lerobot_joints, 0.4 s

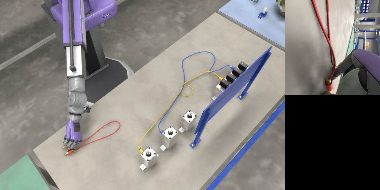R joints 32 74 132 -45 -25 -8, 632 -468 12, -12 -73 -67, 99 -15 -2, 9, tips 14 27 122, 15 67 123, 6 36 87, -9 32 78, -18 32 70. Torso joints 633. Base. Camera 1171 -386 1053, -43 30 -85, 63 78 -4
{"j1.pos": 32.4, "j2.pos": 73.6, "j3.pos": 131.8, "j4.pos": -44.9, "j5.pos": -25.4, "j6.pos": -7.9, "grip.pos": 10, "thumb_x.pos": 14.4, "thumb_y.pos": 27.4, "thumb_z.pos": 121.6, "index_x.pos": 15.3, "index_y.pos": 67.4, "index_z.pos": 122.9, "middle_x.pos": 6.1, "middle_y.pos": 36.1, "middle_z.pos": 86.6, "ring_x.pos": -8.8, "ring_y.pos": 31.6, "ring_z.pos": 78.5, "little_x.pos": -18.1, "little_y.pos": 32.4, "little_z.pos": 70.5, "t1.pos": 633.1, "forward.pos": 0.0, "left.pos": 0.0, "turn_left.pos": 0.0}

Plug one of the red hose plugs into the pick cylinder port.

{"j1.pos": 32.4, "j2.pos": 73.4, "j3.pos": 131.8, "j4.pos": -45.1, "j5.pos": -25.3, "j6.pos": -7.6, "grip.pos": 1, "thumb_x.pos": 14.8, "thumb_y.pos": 33.6, "thumb_z.pos": 122.1, "index_x.pos": 16.3, "index_y.pos": 61.4, "index_z.pos": 121.9, "middle_x.pos": 6.0, "middle_y.pos": 36.6, "middle_z.pos": 86.2, "ring_x.pos": -8.3, "ring_y.pos": 31.2, "ring_z.pos": 77.6, "little_x.pos": -18.0, "little_y.pos": 32.6, "little_z.pos": 70.7, "t1.pos": 633.1, "forward.pos": 0.0, "left.pos": 0.0, "turn_left.pos": 0.0}
